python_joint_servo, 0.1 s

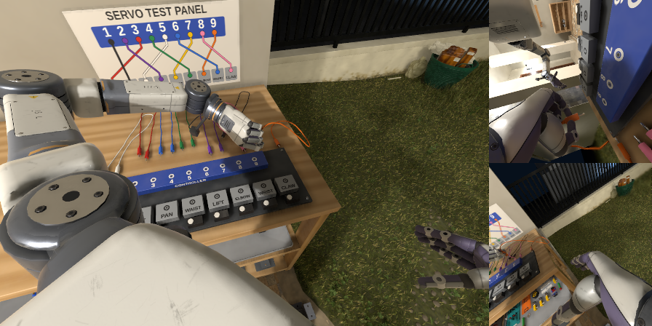R joints 14 67 -25 127 -91 40 -130, 425 -143 106, -21 82 -53, 98 15 -15, 96, tips 15 -12 123, 21 106 124, 4 106 125, -13 107 122, -28 104 102. L joints 76 85 -94 105 -20 52 15, 482 292 106, 71 -51 -48, 56 83 -3, 1, tips 18 -35 106, 19 -56 107, 6 -45 63, -10 -43 56, -22 -42 51. Torso joints 619. Base. Head 40 50. Camera 109 49 526, 49 41 -77, 64 -77 0
right.servo_j([0.240, 1.173, -0.434, 2.225, -1.589, 0.698, -2.264])
right.gripper.move(0.096)
right.move_thumb(0.015, -0.012, 0.123)
right.move_index(0.021, 0.106, 0.124)
right.move_middle(0.004, 0.106, 0.125)
right.move_ring(-0.013, 0.107, 0.122)
right.move_little(-0.028, 0.104, 0.102)
left.servo_j([1.324, 1.489, -1.641, 1.834, -0.352, 0.902, 0.255])
left.gripper.move(0.001)
left.move_thumb(0.018, -0.035, 0.106)
left.move_index(0.019, -0.056, 0.107)
left.move_middle(0.006, -0.045, 0.063)
left.move_ring(-0.010, -0.043, 0.056)
left.move_little(-0.022, -0.042, 0.051)
torso.move(0.619)
base.move(0.000, 0.000, 0.000)
head.move(0.696, 0.874)

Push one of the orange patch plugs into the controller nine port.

right.servo_j([0.241, 1.172, -0.435, 2.224, -1.590, 0.699, -2.264])
left.servo_j([1.266, 1.495, -1.660, 1.822, -0.308, 0.919, 0.082])
left.gripper.move(0.000)
left.move_thumb(0.018, -0.043, 0.103)
left.move_index(0.020, -0.048, 0.103)
left.move_little(-0.021, -0.042, 0.051)
head.move(0.694, 0.873)
